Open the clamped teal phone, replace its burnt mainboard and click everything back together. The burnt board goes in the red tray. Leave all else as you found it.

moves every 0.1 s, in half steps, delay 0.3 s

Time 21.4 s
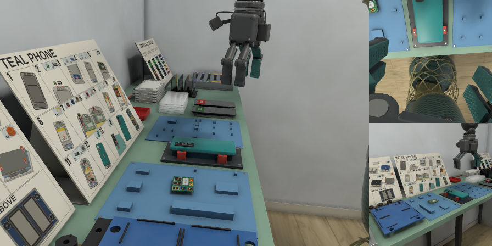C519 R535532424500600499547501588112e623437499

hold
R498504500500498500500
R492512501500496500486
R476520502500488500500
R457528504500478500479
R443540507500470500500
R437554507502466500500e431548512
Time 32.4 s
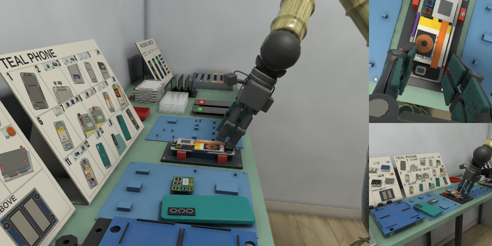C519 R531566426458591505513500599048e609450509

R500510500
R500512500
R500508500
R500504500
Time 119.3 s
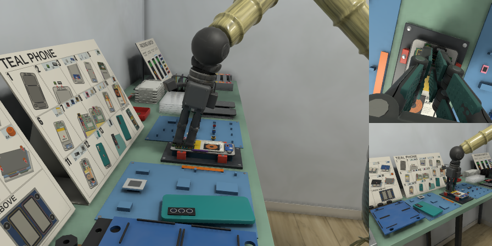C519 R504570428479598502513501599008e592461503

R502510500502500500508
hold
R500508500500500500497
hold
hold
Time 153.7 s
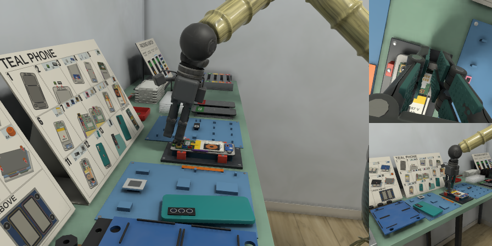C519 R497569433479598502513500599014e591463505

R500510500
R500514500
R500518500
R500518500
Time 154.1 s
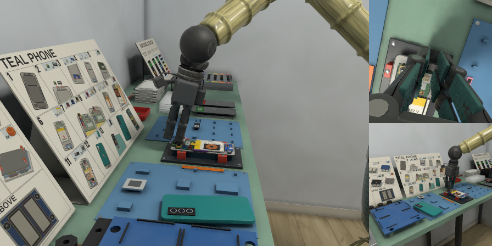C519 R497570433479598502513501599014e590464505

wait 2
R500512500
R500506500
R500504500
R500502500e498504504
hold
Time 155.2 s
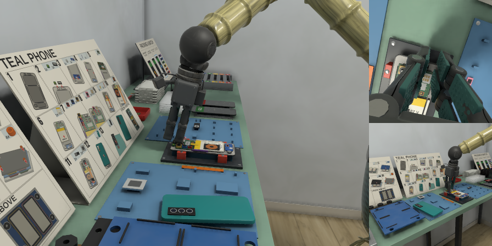C519 R497570433480598502513501599014e590464506

hold
hold
hold
R500500500
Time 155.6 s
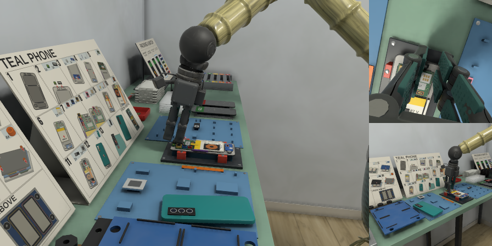C519 R497570433480598502513501599020e590464506

R500496500
R500490500
R500486500500500500480
R498490500
hold
R498502500
R500504500502500502500
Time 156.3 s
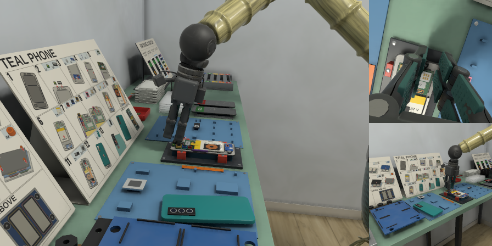C519 R497569433480598502513501599020e591464506

R500506500
R500506498500500500500
R500508500
R500508500
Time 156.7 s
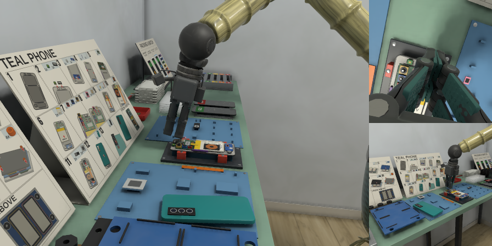C519 R497569434479598502513500599000e591463505

R500508498
R498512498
R498514498
R498516500
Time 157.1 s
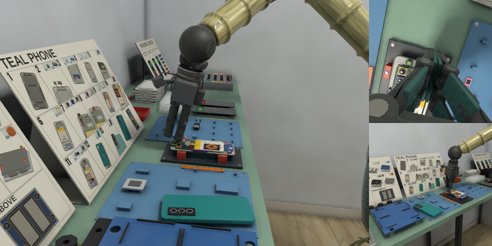C519 R497570434479598502513500599000e590464505

R498518500
hold
hold
R500512498
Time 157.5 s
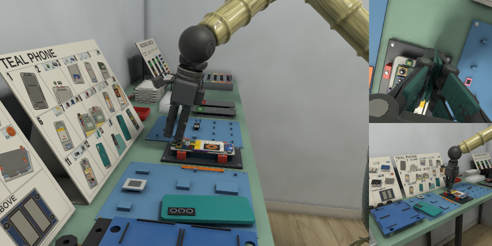C519 R497570434480598502513500599000e590464505

R500508498
R500504498
hold
R500502498
hold
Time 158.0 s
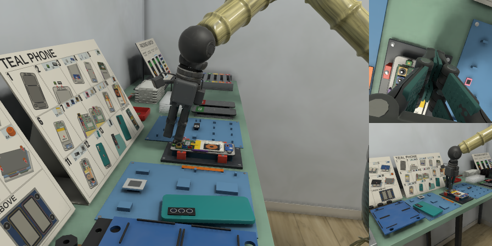C519 R497570434480598502513500599000e590464505

hold
R500500498
R500494498e501502508
R500486500500498500500
R500480502500494502500
R502480504498486504500
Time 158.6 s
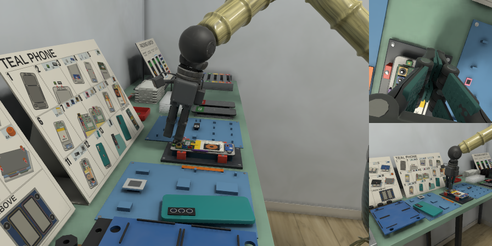C519 R497570433479598502513500599000e590464505

R501484506496478504500
R501490510495470506500
R501496510495466506500e509526555
R503498510495464506500e507534561
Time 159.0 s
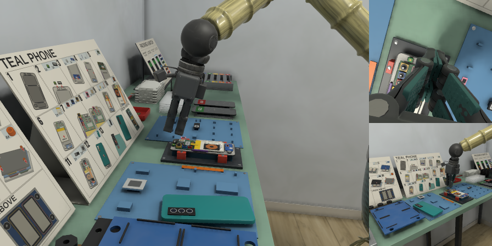C519 R497566434477597500505501600000e592463508

R503500512493464507510
R503498512493464507500
R505498510495464508500
R505498510495464506500e507544557
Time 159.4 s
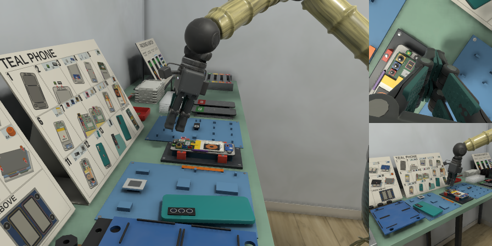C519 R498565436474596490480504598000e594469519

R505498512494464505500
R505498514493462507500
R505498512493462507500
R505500512495464506500
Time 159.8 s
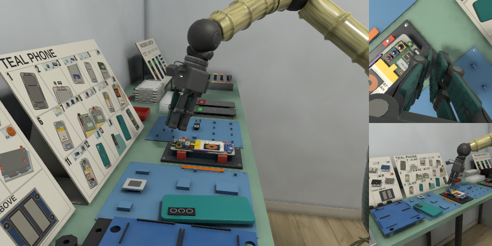C519 R499564439473594479454506588010e596476530

R505500512495464506510e504554547
R507498513493464507500
R507498515493464507500
R505498514494464505500
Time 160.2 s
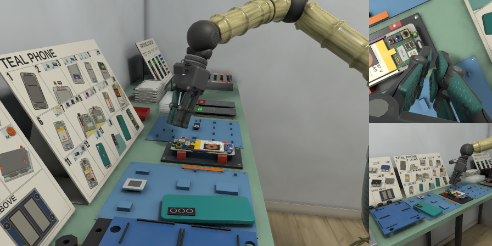C519 R500564442476592469431506572010e597486541

R505500514495464506500
R507504515495464508500e501556530
R507506515493462507500
R505516514494464505500
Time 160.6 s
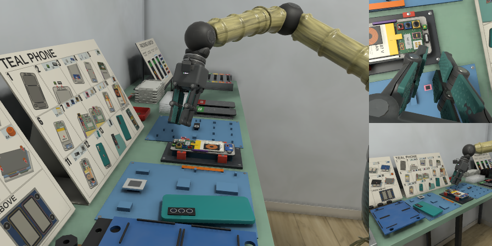C519 R501564445481589459414505550020e599497550

R505526514495466506500
R507532511495472506500
R503534508498480504500
R502526504498490502500e494530505
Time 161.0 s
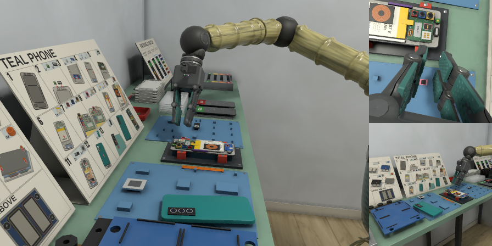C519 R502566449488587451403501525020e599509556

R500518500
R500510500500500500500
R500502500
hold
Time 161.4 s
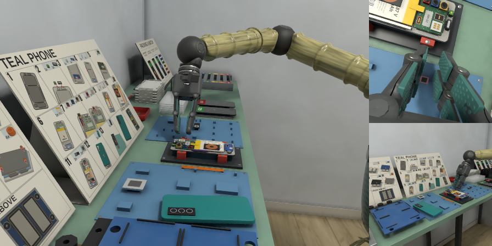C519 R503572450493585448401499513020e598517558

hold
R502504500
R502510500
R500512500
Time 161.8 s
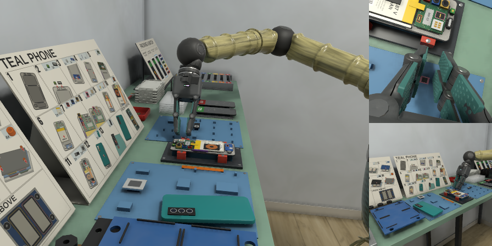C519 R503573450493585448401499513020e598518558

R500508500
R500506500
hold
hold
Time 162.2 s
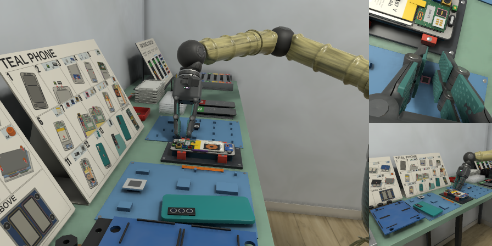C519 R503575450493585448401499513020e598519559

R500502500500498500488
hold
hold
hold
hold
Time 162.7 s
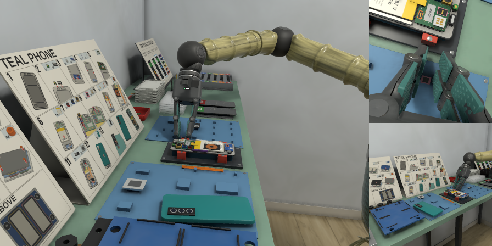C519 R503575450493585448401499512018e598519559

hold
R500496498
R500490498
R499480494
R497470484
R497466460e480482476
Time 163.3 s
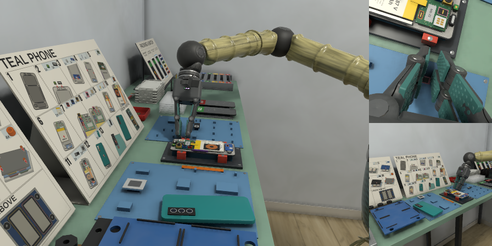C519 R503575450493585448401499512014e598519559

R496464433e467480463
R493470415e458472450
R492478411500502500500e456472446
R494492425e464486457
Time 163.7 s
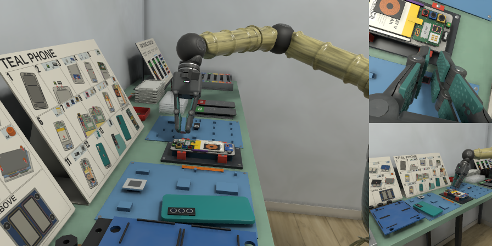C519 R503569444493585448401499512014e596516556

R496504449
R498508476
R499508490
R500504498
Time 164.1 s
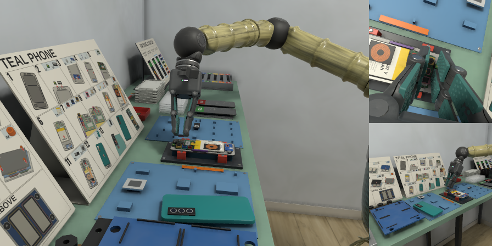C519 R501565428493586449401499513014e587511546

hold
hold
R500504500
R500510498
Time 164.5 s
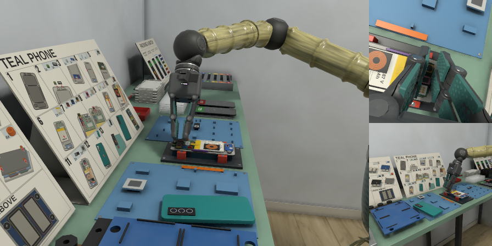C519 R501567425493585448401499513014e586511544

R500510498
R500506500
R502506500
R502508500
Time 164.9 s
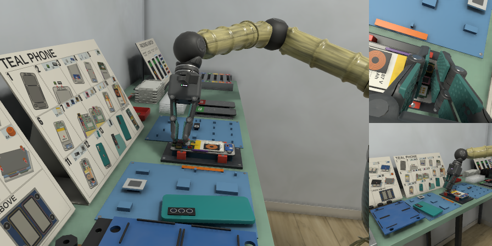C519 R501568425493585448401499513014e585511544

R500510500
R500514500
R500516500
R500518500
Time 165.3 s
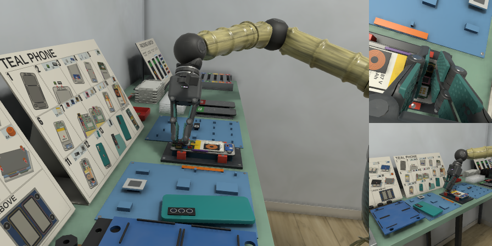C519 R501568425492585448401499513014e585512544

hold
hold
R500512500
R500506500
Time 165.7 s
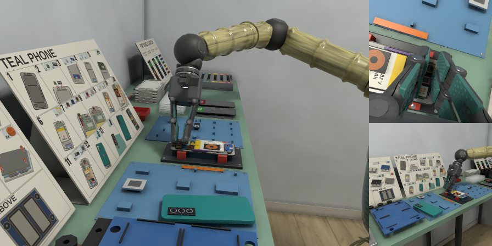C519 R501569425492585448401499513014e585512544

R500502500
R500498500
hold
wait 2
R500500500500498500510
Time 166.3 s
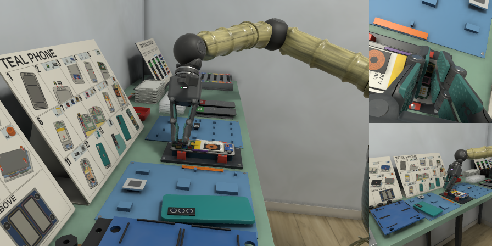C519 R501569425493585448401499513014e585511544

R500500500500498500506
hold
hold
hold
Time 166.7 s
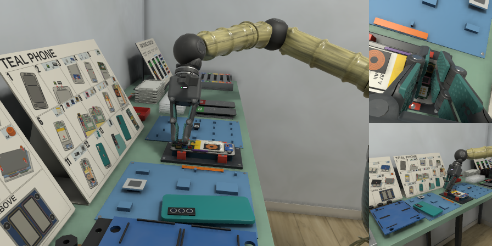C519 R501569425493585448401499512016e585512544

hold
R500498500
R500494500e500500500
R502488498e500500500
R502486496502500500512e500494498
R509484485504500500500e497480488
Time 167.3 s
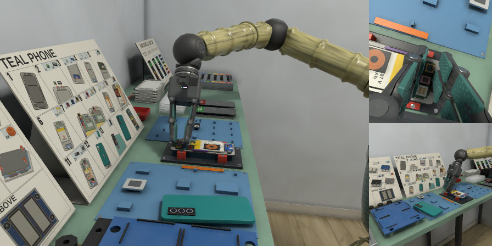C519 R501569425493585448401499512020e585512544

R519486469508502499540e494470477
R531502446512502499540
R538518429516500497540
R541532423518500498534
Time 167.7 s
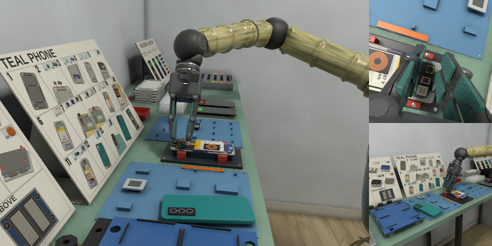C519 R502566424493586449401499512032e585510543

R540540429518500498500e470464433
R530538450514500499500
R519532469508500499500
R509520487
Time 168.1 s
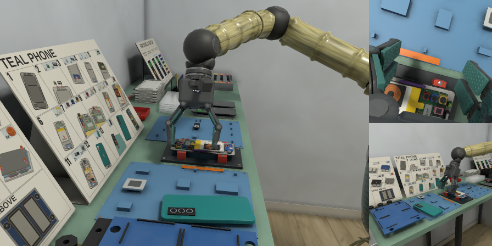C519 R509569410494591459401500513097e581500531

R504510496
R500504500
hold
R500500498
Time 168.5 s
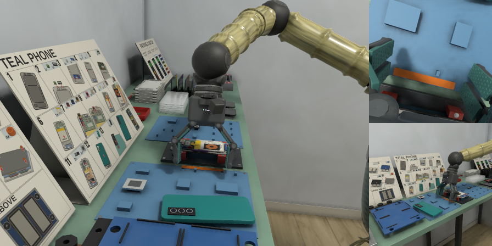C519 R514576403495594466401500513103e577497523

hold
R500502500
R500506500
R500510500500498500500
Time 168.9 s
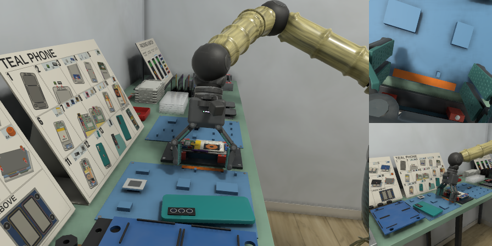C519 R514576403495594466401500513103e577497523

R500510500
R500508500
R502506500
hold
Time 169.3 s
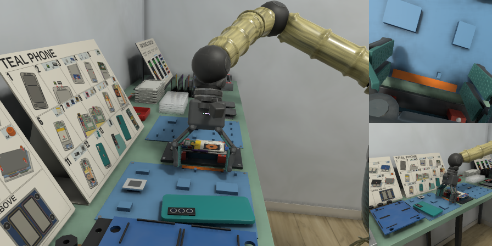C519 R514578403495594465401500512103e576498523

R500502500
R500500500500500500487
hold
hold
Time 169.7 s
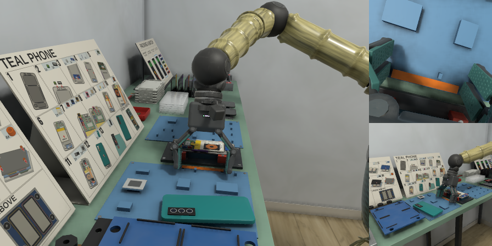C519 R514579403495594465401499512103e576498523

hold
hold
hold
R498498498500500500490
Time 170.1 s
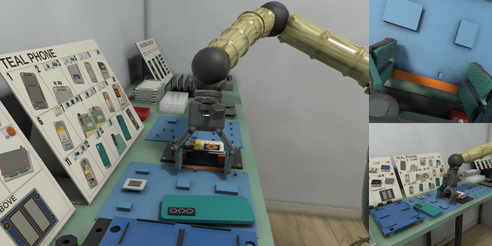C519 R514579403496594466401500512097e576498523

R498492500
R502480504e505496506
R503470512e511492513
R507466533e524488528
R513464555e538490547
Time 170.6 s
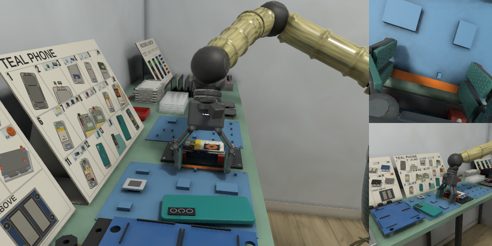C519 R514578403496594466401500512097e576498523

R522468576e549494564
R523476586e554498569
R518490572e543504556
R514504549e529508539
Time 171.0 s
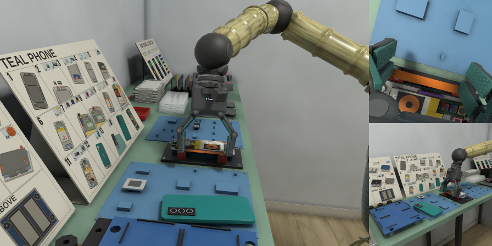C519 R516570412495594466401500512097e581496530

R506510525e512506519
R501510508e503504506
R500506500e500502500
R500502498500502500500
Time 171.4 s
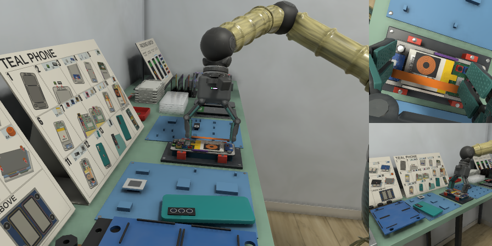C519 R520569425496594465401500512097e591497542

hold
hold
R500504500502500500500
R500510498504500500500
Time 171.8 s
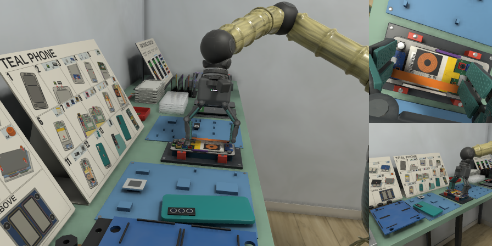C519 R520570426496594466401500513097e591497542

R500510498504500500500
R498508498
R500506500
R500508500
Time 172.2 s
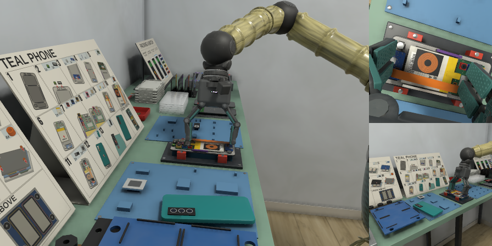C519 R520571426495594467401500513097e591496542

R500510500
R500514500
R500518500
R500518500
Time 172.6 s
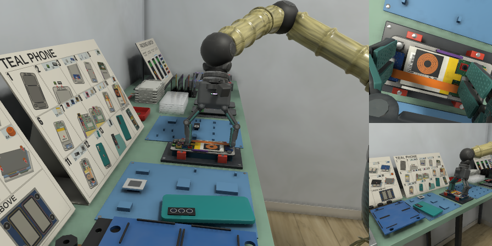C519 R520572426495595468401499513097e590496541

R500518500
hold
hold
R500512500
R500508500
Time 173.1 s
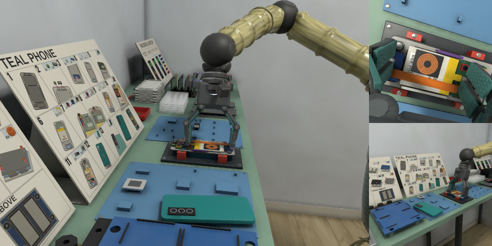C519 R520572425496595468401500513097e590496540

R500502500
R500498500e501506506
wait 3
R500500500500500500510
R500500500500500500506
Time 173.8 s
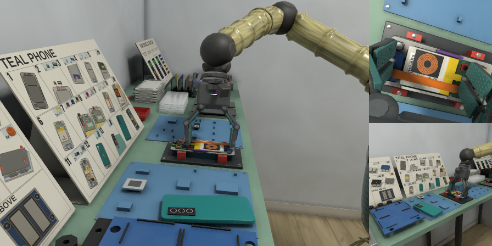C519 R520572425496595468401500513097e590497541

hold
hold
hold
hold
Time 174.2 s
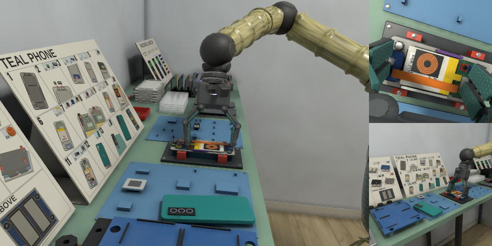C519 R520572426496595468401500513103e590497541

R500496500
R500492500
R498486498
R493482491498500502500
R476482476492500501500
R459482458486500501476e471524483
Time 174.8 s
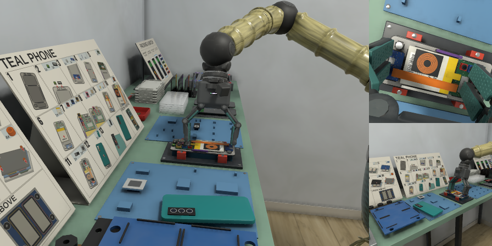C519 R520571426496595468401500513103e590496541

R443482445482500500500e460536476
R431482438478500502460e454544472
R427484433476500502470e451552468
R426488431476502502480e451554464
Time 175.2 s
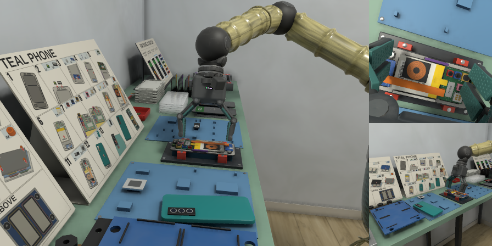C519 R515567421495593462401500513103e587498539

R426492431476502502500e453554462
R426496429476500504500e453560460
R428506432476500504500e453568458
R431518434476502504500e456570456
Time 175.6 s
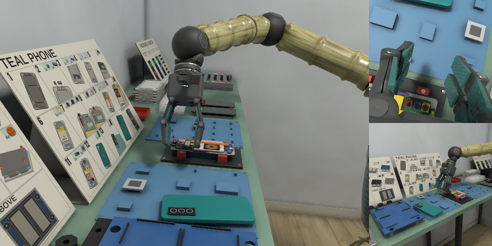C519 R500564407495585448401502513050e577508531

R444526447482502502500e465562463
R463526463486502503500e476546474
R480522478e487532487
R493516493e496516498
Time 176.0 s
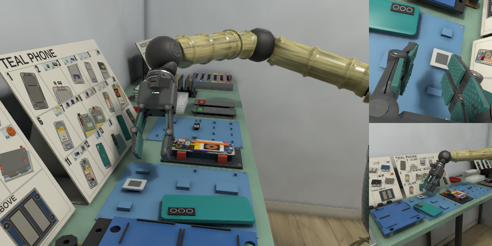C519 R484565393494575434401502512047e566522521

Re500506502
hold
R500502500
R500502500
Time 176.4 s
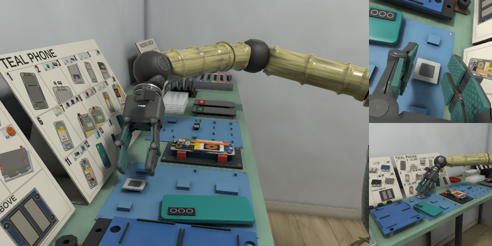C519 R478570387493571430401503513047e563529517

hold
R502504500
R502512502
R500512502
